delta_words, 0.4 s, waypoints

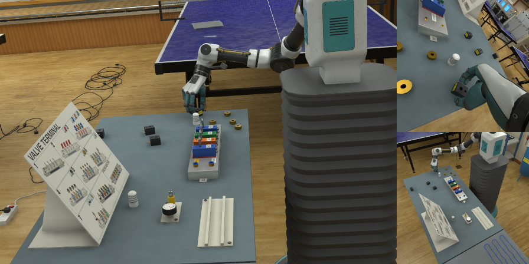R -72 767 2226, 0 100 0, -65 0 -76, 41, tips 15 19 124, 23 75 126, 6 75 125, -10 40 66, -21 39 59. Base. Camera 795, -3 36 93, 100 9 0

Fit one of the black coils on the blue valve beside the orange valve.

R down 2 tipaway 0 close 13t500509500i500490500m500491500r500500500l500500500 B500500500
